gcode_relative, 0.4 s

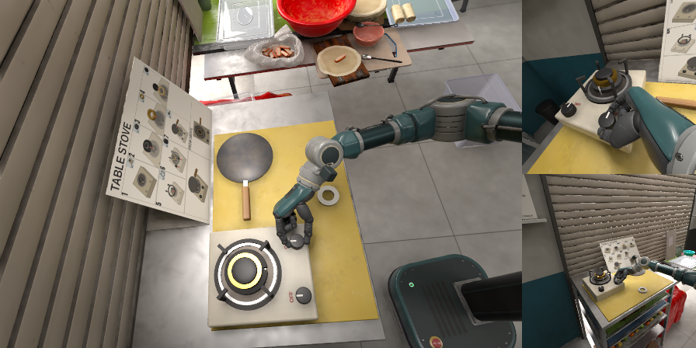R 601 -240 936, 1 77 -63, 100 -2 -1, 17, tips 17 24 124, 15 65 125, 7 45 63, -10 43 56, -22 42 51. Base. Camera 638 -76 1622, 1 -47 -88, -97 19 -12

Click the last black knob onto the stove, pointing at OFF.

G91 G1 X-1.2 Y0.0 Z-10.2 A0.1 B0.4 C0.0 S1.5
